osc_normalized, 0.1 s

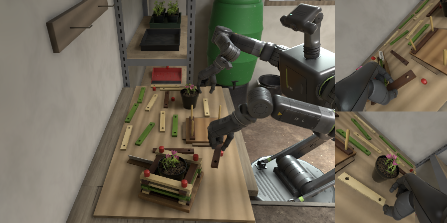R 520 -150 70, -1 0 -100, 96 -28 -1, 21, tips 15 21 124, 15 72 125, 6 43 74, -10 40 66, -21 39 60. L 644 316 114, -1 1 -100, -87 50 1, 7, tips 15 -32 124, 15 -64 126, 7 -45 63, -10 -42 56, -22 -42 51. Base. Camera 964 977 709, -18 -83 -53, -97 23 -2

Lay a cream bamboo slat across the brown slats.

[-0.002, -0.001, 0.002, 0.000, 0.000, 0.000, 0.54, 0.000, 0.000, 0.000, 0.000, 0.000, 0.000, 0.000, 0.000, 0.000, 0.000, 0.000, 0.000, 0.000, 0.000, 0.000, -0.065, -0.128, 0.032, 0.004, -0.001, 0.035, 1.00, 0.000, 0.000, 0.000, 0.000, 0.000, 0.000, 0.000, 0.000, 0.000, 0.000, 0.000, 0.000, 0.000, 0.000, 0.000, 0.000, 0.000, 0.000]
